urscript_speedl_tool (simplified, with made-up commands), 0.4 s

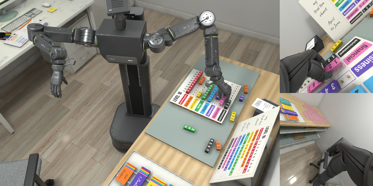R -504 1016 958, 0 100 0, -21 0 -98, 81, tips 13 -10 103, 18 89 104, 3 90 105, -11 90 102, -24 88 86. L 414 1216 1004, 0 100 0, -83 0 55, 7, tips 13 -26 104, 13 -54 105, 5 -37 60, -8 -30 53, -18 -33 48. Base. Camera 2099, -6 75 66, 100 8 0

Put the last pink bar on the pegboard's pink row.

right: speedl(in_tool([0.000, 0.000, 0.000, 0.00, 0.00, 0.00]), a=5)
right: rq_move(0)
right: set_thumb([0.000, 0.000, 0.000])
right: set_index([0.000, 0.000, 0.000])
right: set_middle([0.000, 0.000, 0.000])
right: set_ring([0.000, 0.000, 0.000])
right: set_little([0.000, 0.000, 0.000])
left: speedl(in_tool([-0.003, -0.001, 0.025, 0.00, 0.00, 0.00]), a=5)
left: rq_move(255)
left: set_thumb([0.000, 0.000, 0.000])
left: set_index([0.000, 0.000, 0.000])
left: set_middle([0.000, 0.000, 0.000])
left: set_ring([0.000, 0.000, 0.000])
left: set_little([0.000, 0.000, 0.000])
set_base([0.000, 0.000, 0.000])
